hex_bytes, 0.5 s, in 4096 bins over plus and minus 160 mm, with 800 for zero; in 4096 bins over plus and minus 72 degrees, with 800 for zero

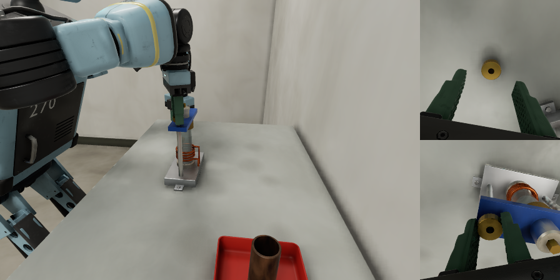R -79 202 575, 1 100 1, -31 0 95, 26. L -110 335 848, 0 100 1, 75 1 -66, 55. Base. Camera 1251, 0 42 91, 100 -1 0

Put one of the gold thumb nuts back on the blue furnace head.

8047F98038057FCEA2FFF800800800800800800802800800800
